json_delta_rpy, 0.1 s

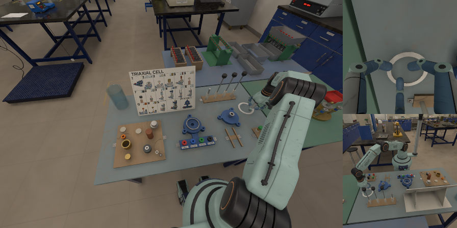R 454 -467 17, -1 1 -100, 50 87 1, 36, tips 0 -26 133, 23 13 133, -22 13 133. Base. Camera 44 197 683, 56 -9 -82, -16 -99 0

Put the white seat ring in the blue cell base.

{"arm": {"position": {"x": -0.1, "y": -1.7, "z": -0.9}}}
